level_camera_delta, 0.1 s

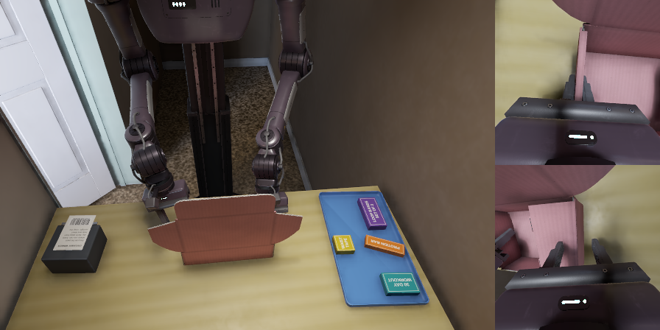R -183 729 534, 24 96 -17, -97 22 -15, 55. L 69 799 545, 5 89 -46, -99 1 -11, 10. Base. Camera 824, 1 69 72, 100 -1 0

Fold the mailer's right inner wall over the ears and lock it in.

R517509503492501506495 L499515501499501500499 B500500500
